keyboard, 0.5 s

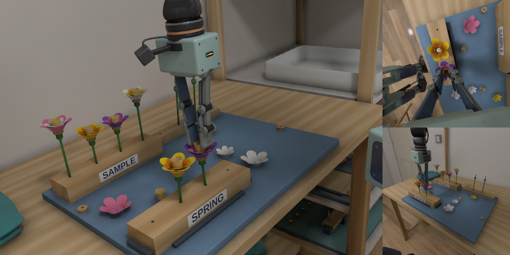R -16 302 660, 3 100 -2, -74 4 67, 20. Base. Camera 470, -4 40 92, 99 10 0

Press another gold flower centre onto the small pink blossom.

> d1 f10 w1 x6
